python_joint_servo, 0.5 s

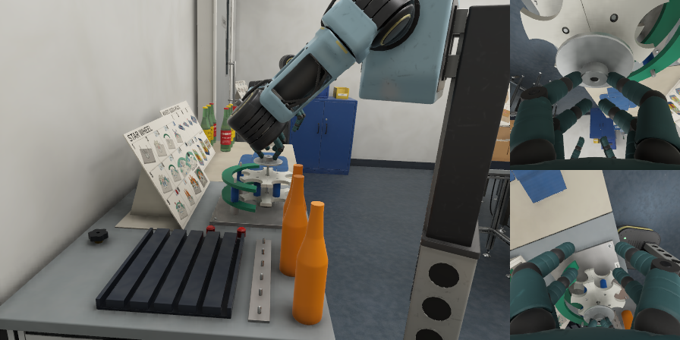R joints 92 62 -108 102 -93 76 32, 463 -310 211, -2 -3 -100, -99 -14 2, 45, tips 19 -31 131, 19 31 131, -19 31 131, -19 -31 131. L joints 41 15 -65 96 50 -70 -103, 423 -96 163, 10 -49 -86, 98 21 0, 25, tips 19 20 131, 19 -21 131, -19 -11 128, -19 12 128. Torso joints 856. Base. Camera -78 879 426, 47 -83 -29, -86 -50 4
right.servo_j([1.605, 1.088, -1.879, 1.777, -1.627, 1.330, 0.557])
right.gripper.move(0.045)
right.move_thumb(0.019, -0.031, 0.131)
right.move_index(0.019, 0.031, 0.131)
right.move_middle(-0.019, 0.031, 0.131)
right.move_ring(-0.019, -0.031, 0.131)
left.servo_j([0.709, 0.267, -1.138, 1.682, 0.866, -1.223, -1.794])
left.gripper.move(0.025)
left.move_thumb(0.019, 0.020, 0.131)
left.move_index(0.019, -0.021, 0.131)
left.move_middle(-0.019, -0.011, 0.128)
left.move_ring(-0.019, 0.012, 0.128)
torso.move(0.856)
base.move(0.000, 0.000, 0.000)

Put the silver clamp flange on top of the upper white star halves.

right.gripper.move(0.046)
right.move_ring(-0.019, -0.032, 0.131)
left.servo_j([0.679, 0.264, -1.161, 1.629, 0.847, -1.162, -1.825])
left.gripper.move(0.011)
left.move_thumb(0.019, 0.017, 0.131)
left.move_index(0.019, -0.015, 0.130)
left.move_middle(-0.019, -0.016, 0.130)
left.move_ring(-0.019, 0.017, 0.130)
